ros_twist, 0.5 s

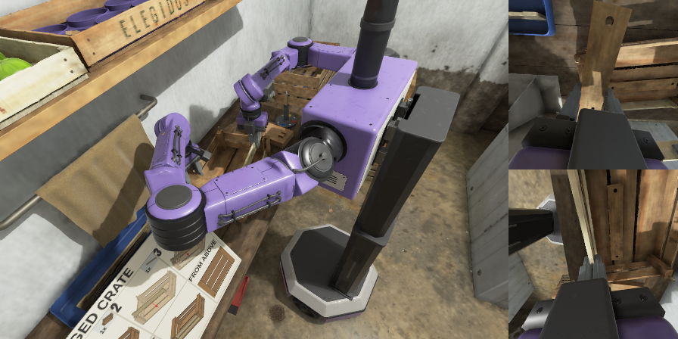R 343 91 1031, -2 2 -100, 94 34 -1, 6. L 438 319 1011, 0 0 -100, 3 -100 0, 43. Base. Camera -93 597 1628, 45 -50 -74, -80 -59 -10

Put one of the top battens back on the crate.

right_twist: {linear: {x: -0.007, y: 0.014, z: -0.027}, angular: {x: 0.01, y: 0.01, z: -0.01}}
right_gripper: {position: 0.000}
left_twist: {linear: {x: -0.011, y: 0.036, z: -0.011}, angular: {x: -0.01, y: 0.00, z: 0.41}}
left_gripper: {position: 0.033}
cmd_vel: {linear: {x: 0.000, y: 0.000}, angular: {z: 0.000}}
